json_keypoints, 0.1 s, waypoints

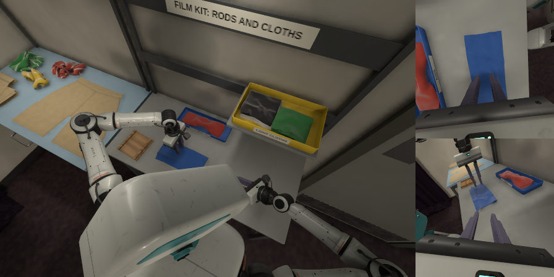R 356 -47 122, 14 84 -52, 82 -39 -41, 36. L 408 252 80, -3 -7 -100, -100 0 3, 29. Base. Camera 79 -79 973, 44 22 -87, 44 -90 -1
{"right": {"points": [338.8, -147.4, 184.5, 333.2, -35.5, 133.2, 379.1, -57.5, 110.5]}, "left": {"points": [411.6, 260.5, 199.4, 383.2, 252.3, 80.6, 432.0, 252.3, 79.0]}, "base": [0.0, 0.0, 0.000]}

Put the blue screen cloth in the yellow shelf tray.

{"right": {"points": [344.4, -169.0, 185.7, 332.7, -57.0, 135.8, 384.5, -71.8, 121.7]}, "left": {"points": [422.7, 232.9, 197.4, 395.3, 228.8, 77.9, 447.1, 228.8, 77.2]}, "base": [-0.1, 0.0, 0.000]}
